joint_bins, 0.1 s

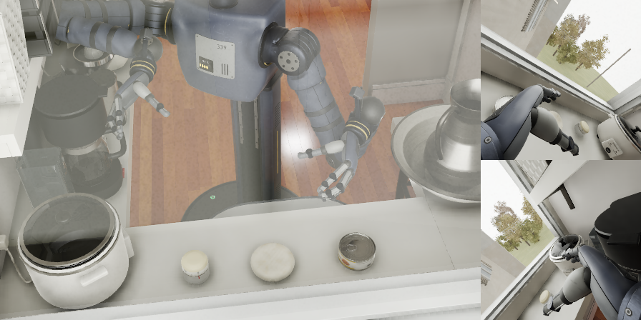R joints 113 33 -95 134 -146 80 -8, 498 18 279, 52 78 -35, 83 -56 0, 96, tips 15 -12 123, 21 106 124, 4 106 125, -13 107 122, -28 104 102. L joints 4 26 57 134 68 -86 66, 419 417 200, 68 -68 -27, -70 -71 4, 96, tips 15 12 123, 21 -106 124, 4 -106 125, -13 -107 122, -28 -104 102. Torso joints 681. Camera 1391 781 1253, -62 -35 -70, -45 89 -5

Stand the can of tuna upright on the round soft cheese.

128 128 128 128 128 128 128 255 128 128 128 128 128 128 128 128 128 128 128 128 128 128 128 123 126 128 131 115 129 128 255 128 128 128 128 128 128 128 128 128 128 128 128 128 128 128 128
